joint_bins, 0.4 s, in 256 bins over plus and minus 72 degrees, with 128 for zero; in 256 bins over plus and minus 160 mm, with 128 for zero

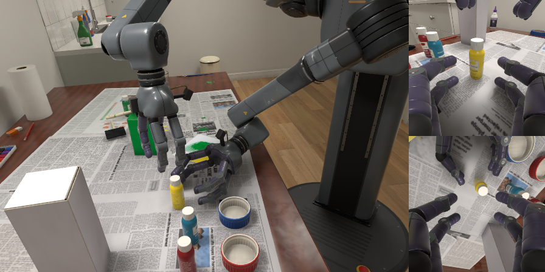R joints -57 137 33 81 -55 59 127, 694 -275 155, 9 9 -99, 35 93 11, 70, tips 22 -45 176, 22 44 176, -22 45 176, -22 -44 176. L joints 88 -22 -132 75 -164 80 39, 647 -243 45, 97 -14 -19, -14 -99 0, 75, tips 22 47 176, 22 -47 176, -22 -47 176, -22 47 176. Torso joints 590. Camera 1059 197 536, -64 -58 -49, -64 76 -7

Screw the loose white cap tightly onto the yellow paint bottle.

137 107 127 140 126 124 120 118 128 128 128 128 128 128 128 128 128 128 128 128 137 131 134 148 132 142 129 127 128 128 128 128 128 128 128 128 128 128 128 128 127
